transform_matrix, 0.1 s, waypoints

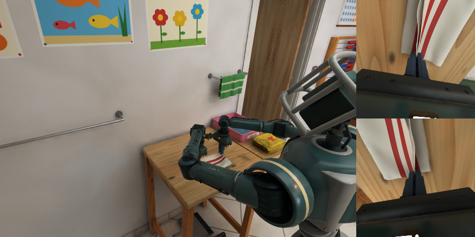R 570 -105 46, -1 -1 -100, 100 2 -1, 3. L 565 84 46, 0 -1 -100, -100 -1 0, 3. Base. Camera -165 665 762, 77 -47 -43, -52 -85 1
right matrix: -0.022 1.000 -0.013 0.570 1.000 0.021 -0.014 -0.105 -0.013 -0.014 -1.000 0.046; gripper: 0.003
left matrix: 0.008 -1.000 0.001 0.565 -1.000 -0.008 -0.011 0.084 0.011 0.000 -1.000 0.046; gripper: 0.003
base: 0.000 0.000 0.000

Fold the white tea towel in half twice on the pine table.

right matrix: -0.022 1.000 -0.014 0.574 1.000 0.021 -0.014 -0.105 -0.014 -0.015 -1.000 0.040; gripper: 0.000
left matrix: 0.009 -1.000 0.020 0.569 -1.000 -0.010 -0.009 0.083 0.009 -0.020 -1.000 0.040; gripper: 0.000
